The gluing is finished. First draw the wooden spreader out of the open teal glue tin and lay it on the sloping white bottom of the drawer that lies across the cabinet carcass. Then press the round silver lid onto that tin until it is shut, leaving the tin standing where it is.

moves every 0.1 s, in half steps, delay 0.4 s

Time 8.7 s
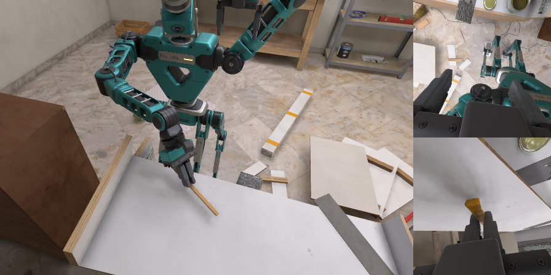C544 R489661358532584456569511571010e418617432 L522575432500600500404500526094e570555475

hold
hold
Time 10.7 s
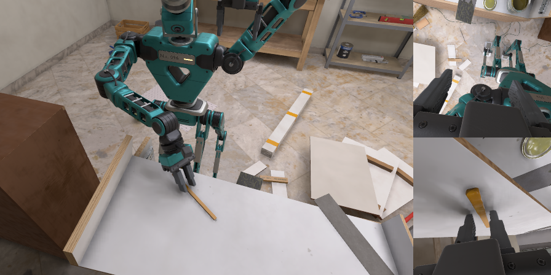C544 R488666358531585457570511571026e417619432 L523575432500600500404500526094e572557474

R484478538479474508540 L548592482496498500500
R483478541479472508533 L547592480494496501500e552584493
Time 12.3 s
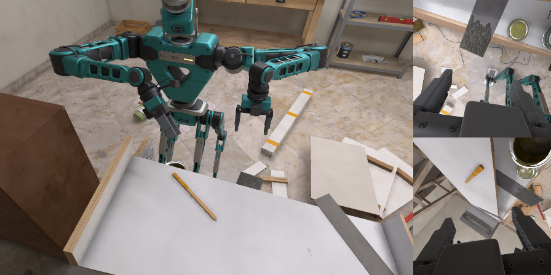C544 R476639390554562443501567574094e377606446 L540655410498599483401500515094e602609461

R484478543481474507500 L436574458496498500500
R484478543479474508500 L446580456496498500500
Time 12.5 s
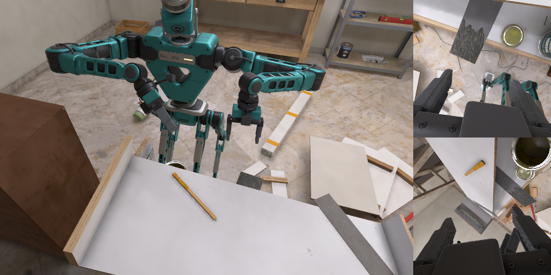C544 R475637394557560444493571570094e373606450 L535661407498598482401501513094e598626448

R483478544479472508500 L458584455
R484478543479472508500 L469586458498500501500
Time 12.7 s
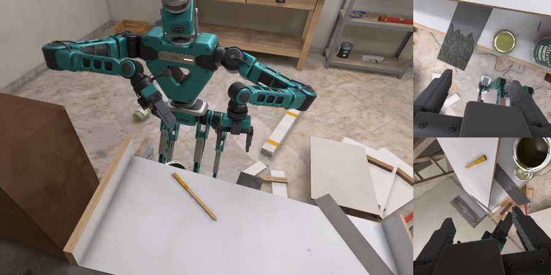C544 R472634399562557445482577561094e369605453 L524669401498598479401500511094e590638440

R483480541479474508500e472494539 L481578462498500501500
R484480543479474508500e473494540 L490568469
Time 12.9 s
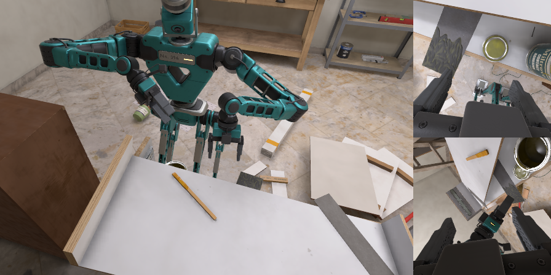C544 R471631404565555448474581552094e365604457 L517677397498598478401500510094e583646434

R487482539483476506500 L497550476498500501500
R490486530484480505500 L499532484
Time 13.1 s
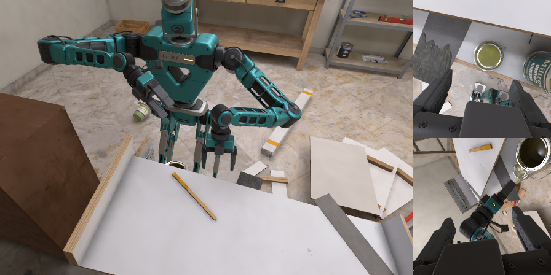C544 R469629409569553450466584543094e361604461 L512687392498597477400500510094e579651432

R492490521489486505500 L500516493
R495494515495492503500
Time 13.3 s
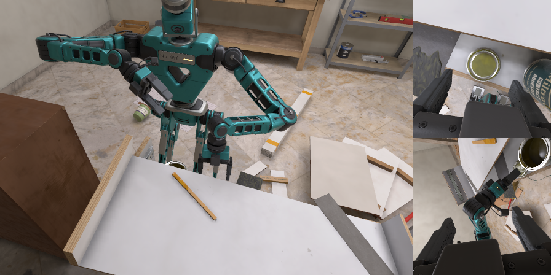C544 R467627413572551452462586535094e358603466 L510693389498597477400500510094e576655432

R497496507498496501500
L502500499
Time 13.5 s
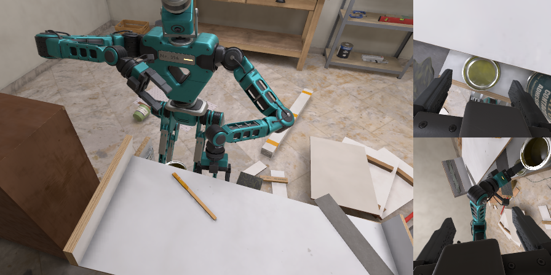C544 R465625418575550456456587522094e356603470 L509701385498597476400500510094e575657432

hold
hold
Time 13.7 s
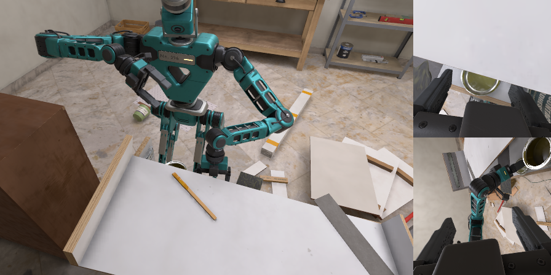C544 R464623421577549458453587515094e354604472 L509703384498597476400500509094e574657432

L501512497
L499524494
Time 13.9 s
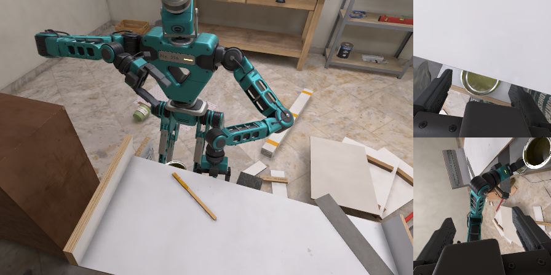C544 R464623422577549459452587514094e354604472 L509703384498597476400500509094e574657433

L497528495
L497524495
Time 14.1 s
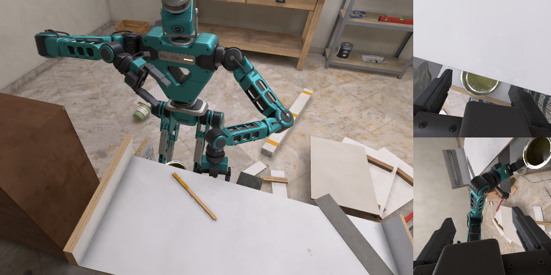C544 R464623421577549459452587514094e354604472 L509703384498597476400500509094e574657433

L500518496
L500514496
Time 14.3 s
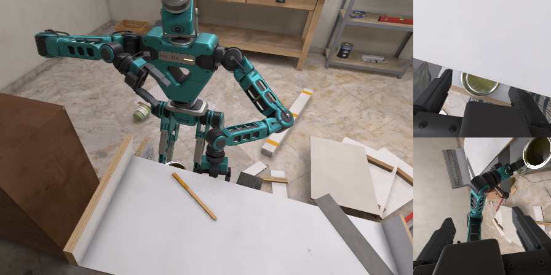C544 R464623421577549459452587514094e354604472 L509704384498597476400500509094e574658433

hold
L500502500
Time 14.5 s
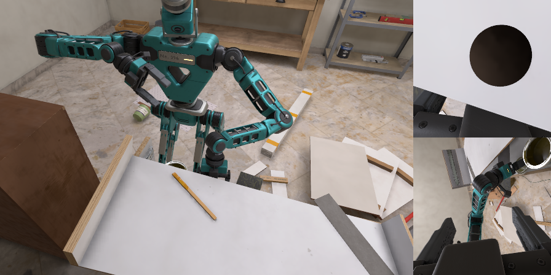C544 R464623421577549459452587514094e354604472 L509707383498597476400500509094e574659433

L501500502500500500460
L500500500500500500460
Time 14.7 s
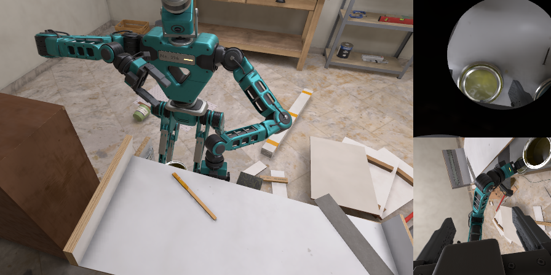C544 R464623421577549459452587514094e354604472 L508709383498597476400500510094e573659433

L500500500500500500460
L500500500500500500460
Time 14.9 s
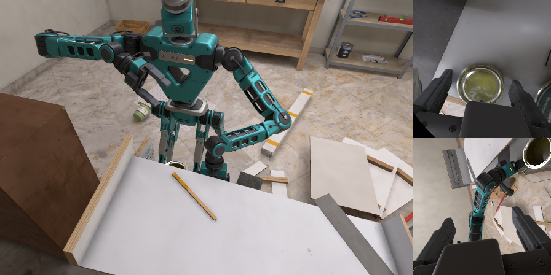C544 R464623421577549459452587514094e354604472 L508710382498597476400500509094e573660433

L500500500500500500460
L500500500500500500490
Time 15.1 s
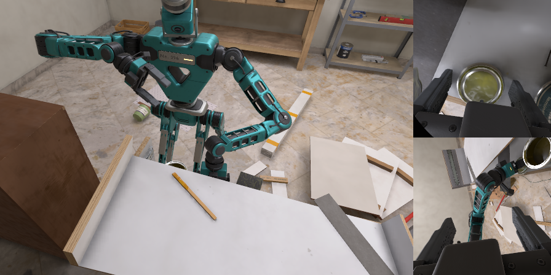C544 R464623421577549459452587514094e354604472 L508710383498597476400500510093e573660433

L500500500500500500490
L500500500500500500490
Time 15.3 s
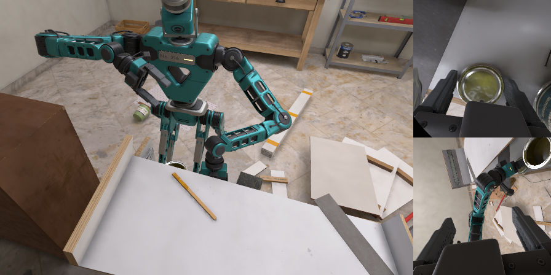C544 R464623421577549459452587514094e354604472 L508710382498597476400500510075e573660433

hold
hold
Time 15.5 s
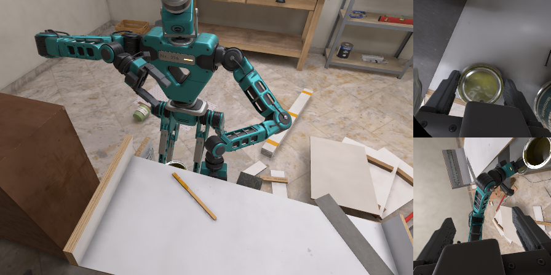C544 R464623421577549459452587514094e354604472 L508710382498597476400500510073e573660433

hold
hold
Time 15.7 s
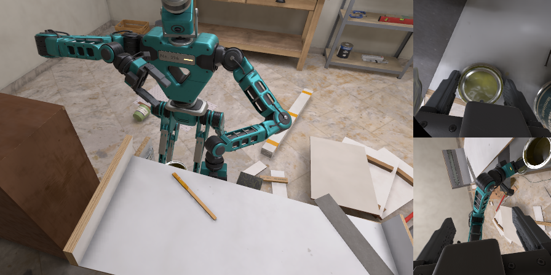C544 R464623421577549459452587514094e354604472 L508710382498597476400500510073e573660433

R503502501497500499500 L501478509504498502500
R504504500497498499500 L500454519507496507500
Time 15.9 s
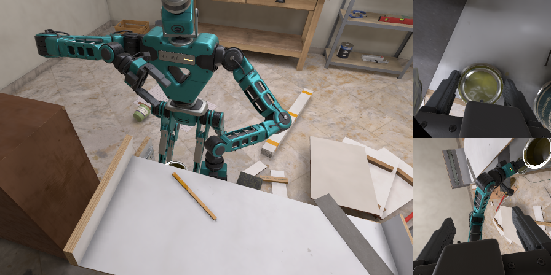C544 R464623421577549459452587514094e354604472 L508710382498597476400500510073e573660433

R504506500497498499500 L498430527513492513500
R505508497494498499500 L496420535519490519500
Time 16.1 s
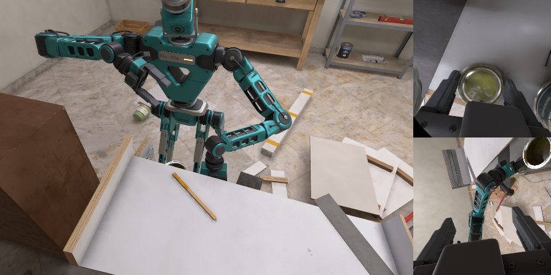C544 R464623421577549459452587514094e354604472 L508710382498597476400500510073e573660433

R506508499493498497500 L492428536524488523500e514484503
R509508499493498497500 L489446531525488525500
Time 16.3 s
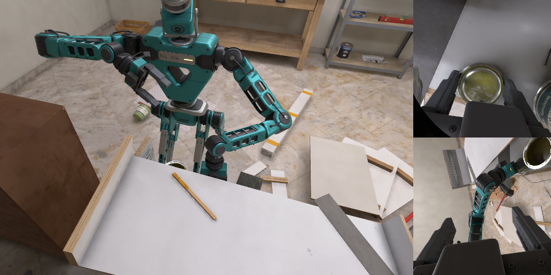C544 R464623421577548459452587513094e354604472 L508709383497597477400499509073e574659433

R510510496493498497500 L485460526525488525500
R510512496492498498500 L483468522525486525500
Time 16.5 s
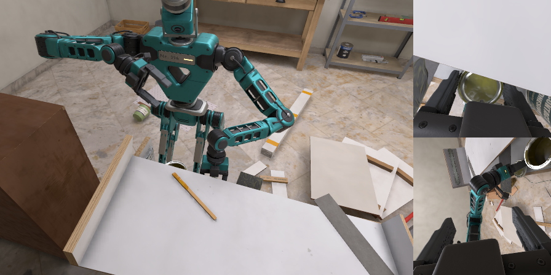C544 R465624421578548459453587512094e354605472 L508701386493598481400494506073e576656433

R510514496491498496500 L482470521525486525500
R512514497491496496500 L485470521523486526500
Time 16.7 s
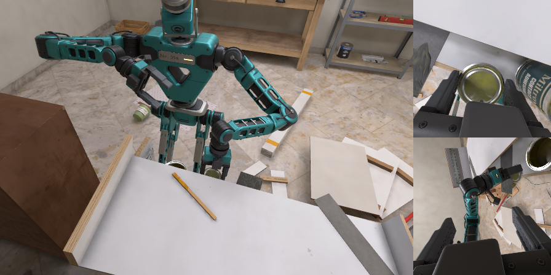C544 R465625421579546459453588509094e354606471 L508693390485598489401485501073e578654433

R514514496491496496500 L485470521523486526500
R514514496491496496500 L484470520525488525500
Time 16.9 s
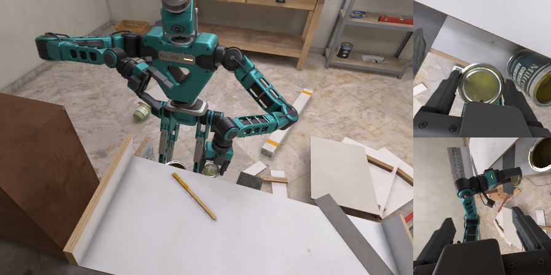C544 R466625421579545458454588507094e354606471 L506689392479598495402478496073e579654434

R512514497491496496500 L482468521525488525500
R511514495489496497500 L484468520526488526500
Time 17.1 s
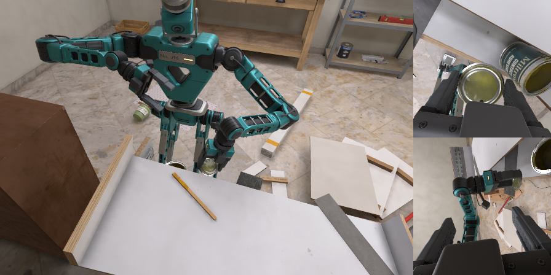C544 R467627420580542457455589503094e354608470 L504685395467594504406468487073e579653435

R512514497489496497500 L484468520526488526500
R512514497491498496500 L484468520525486525500
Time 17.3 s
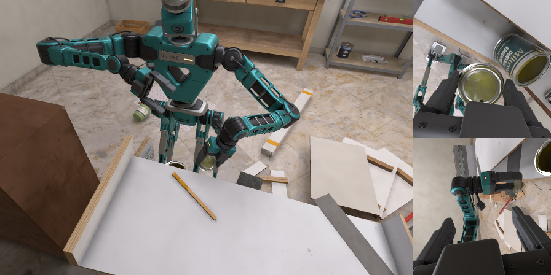C544 R469628420581540457456590500094e355610469 L503683397460591509409462480073e581653436

R512514497491498496500 L484466520523486526500
R512514497491496496500 L486466518523488526500
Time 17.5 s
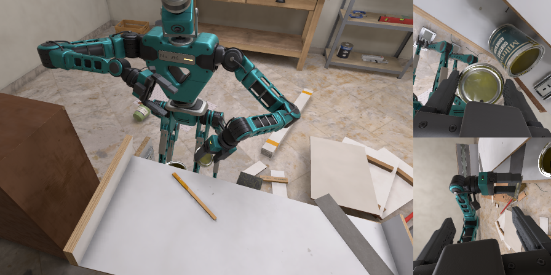C544 R470630420583536457458590495094e355613467 L500678400449584517416455470073e581654437

R512512497491496496500 L486466518525488525500
R511512498491496496500 L486466518525488525500e502518522
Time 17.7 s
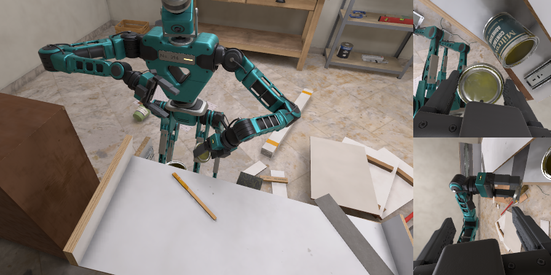C544 R472632419584534457459591490094e356615466 L499675402440577522422450462073e582654439

R511512498491498496500 L486466518525486525500e504518526
R510512496493498497500 L486466518525486525500
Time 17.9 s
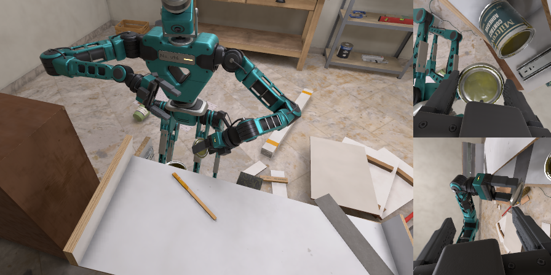C544 R473633419585531456460591487094e357619465 L497671404432569525430447453073e583655441

R508510497493498497500 L486464516523488526500
R508510497493498497500 L486464516523488526500
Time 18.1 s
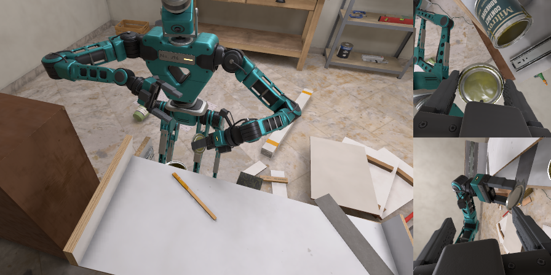C544 R475635419586528457462591483094e357622465 L495667406424559527437445445073e584655443

R506508499494498499500 L486466516525488525500
R506508499494498499500 L486466516526488526500
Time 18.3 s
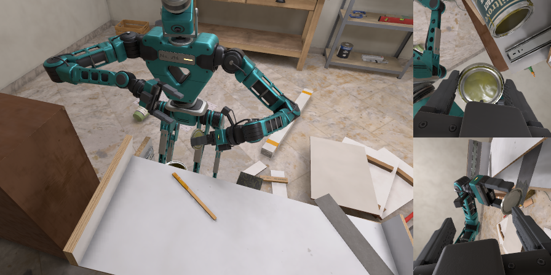C544 R476636419587525457463591479094e358626464 L494663408418549528445445436073e585658446

R506506499494498499500 L486464516524486527500
R506506499496498498500 L488466515522486524500
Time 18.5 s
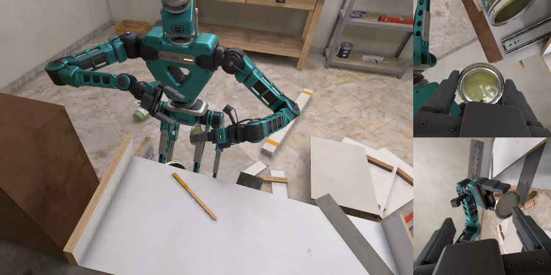C544 R477637418587523457464590477094e358628464 L492659410412539528454447429073e585659449

L491470513520490521500
R502504499497500499500 L492474510518492517500
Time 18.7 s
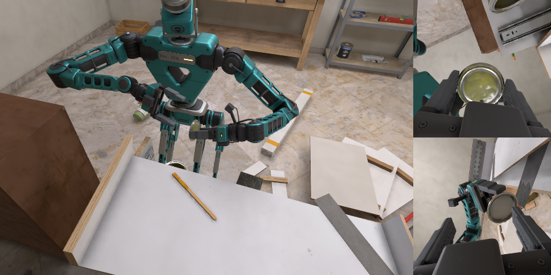C544 R477638418588522457465590475094e359630463 L491656411409530527460449424073e585661452

R502504499497500499500 L495482508513494513500
R502504499 L496488505508496509500
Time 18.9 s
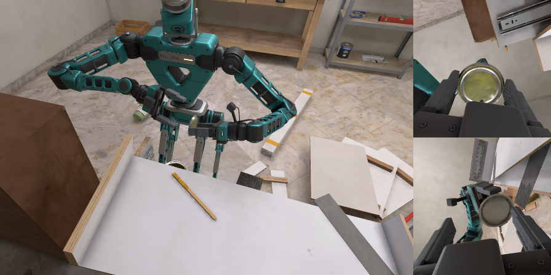C544 R478639418588520457466590472094e359632463 L489651413404515524472454416073e585664456

R502500499 L497494502506498506500
hold
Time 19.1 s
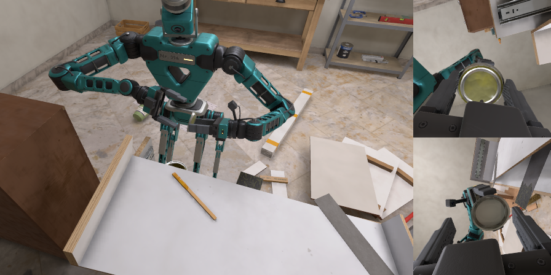C544 R479639418588519458467590471094e360633463 L488648415402506520479459411073e585666460

R500500500
hold
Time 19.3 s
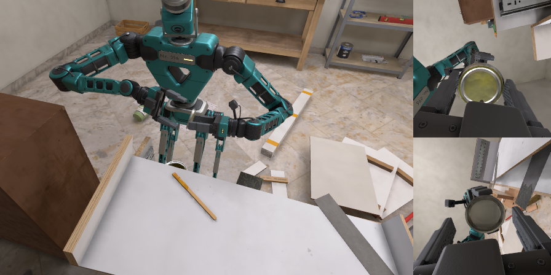C544 R479640418589519457467590471094e360634463 L488646415402501519483462409073e584667462

R502502499
R512502497
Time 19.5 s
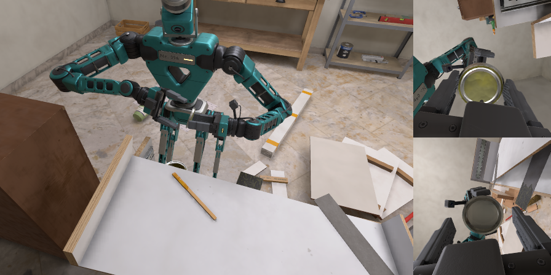C544 R479640418589519457467590470094e360634463 L487645416402497517485464408073e584668463

R524504492
R527506490e523510476
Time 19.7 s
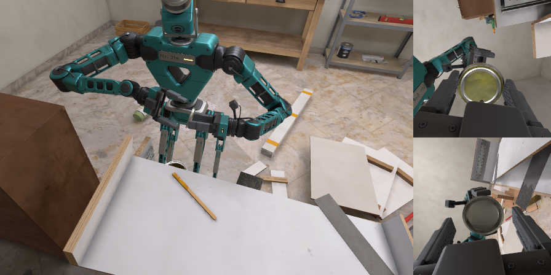C544 R479640418589519457467590470094e360634463 L487645416402497517485464408073e584668463

R525506491
R522506493
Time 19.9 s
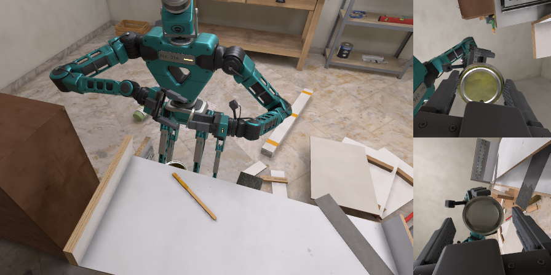C544 R479640418589519457467590470094e360634463 L487645416402497517485464408073e584668463

R518504496
R511502498
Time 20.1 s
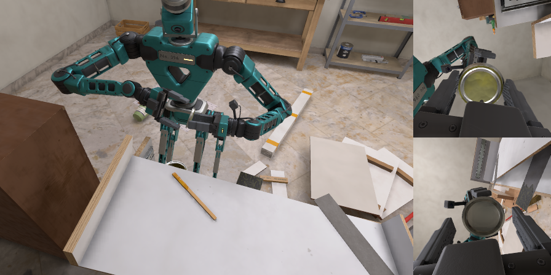C544 R482641417589519457467590470094e363636461 L487645416402497517485464408073e584668463

hold
R500500500
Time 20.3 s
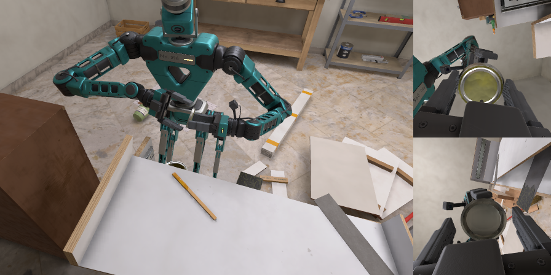C544 R484641416589519457467590470094e365637458 L487645416402497517485464408073e584668463

R500500500498500501460
R500500500498500501460
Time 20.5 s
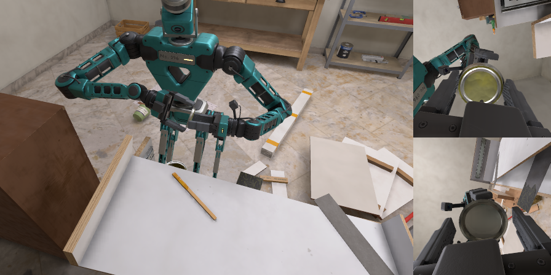C544 R486642415589519458467590470094e367638457 L487645416402497517485464408073e584668463

R500500500500500500460
R500500500500500500460
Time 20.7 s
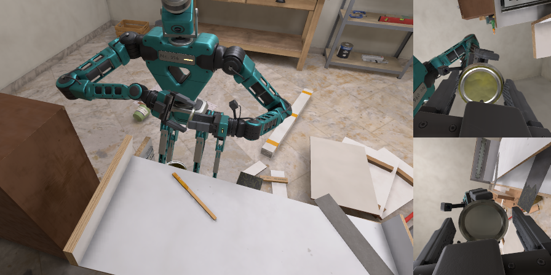C544 R487642415589519457467590470094e367639457 L487645416402497517485464408073e584668463

R500500500500500500490
R500500500500500500490
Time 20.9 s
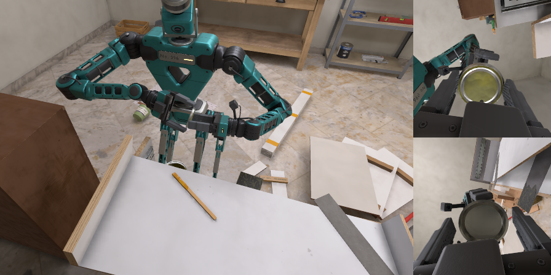C544 R487642415588519457467589470093e367639457 L487645416402497517485464408073e584668463

R500500500500500500490
hold
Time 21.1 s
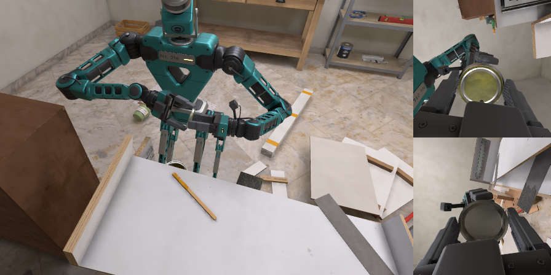C544 R487642415588519457466589470080e367639457 L487645416402497517485464408073e584668463

hold
hold
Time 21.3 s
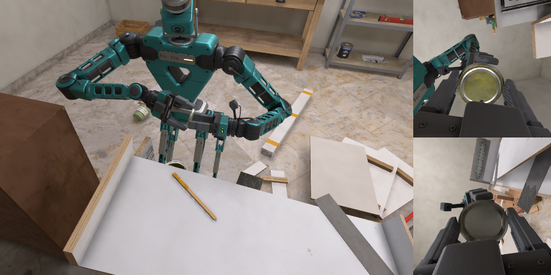C544 R487642415588519457466589470079e367639457 L487645416402497517485464408073e584668463

hold
L500500500500500500521
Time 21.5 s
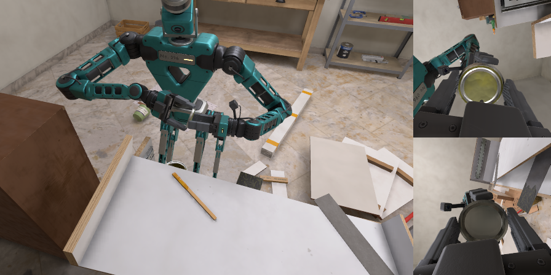C544 R487642415588519457466589470079e367639457 L487645416402497517485464408073e584668463

hold
hold
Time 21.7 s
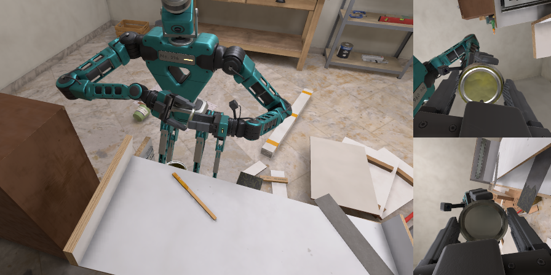C544 R487642415588519457466589470079e367639457 L487645416402497517485464408073e584668463

hold
hold
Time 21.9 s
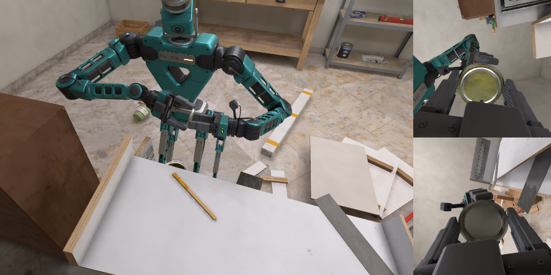C544 R487642415588519457466589470079e367639457 L487645416402497517485464408073e584668463

hold
L512502497
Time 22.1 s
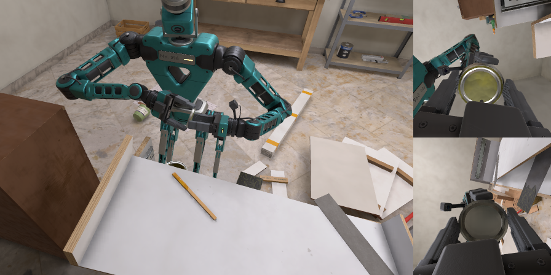C544 R487642415588519457466589470079e367639457 L487645416402497517485464408073e584668463

L531508493
R501502497502500503500 L554512485
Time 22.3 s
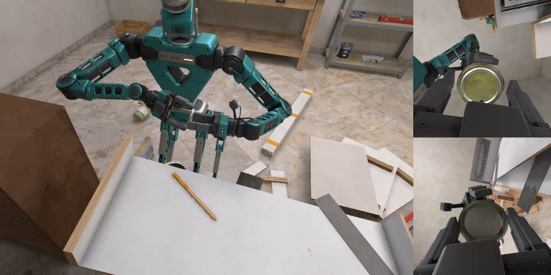C544 R487642415588519457466589470079e367639457 L487645416402497517485464408091e584668463

R499506494506502510500 L575514481
R498512489509506518500 L589504480
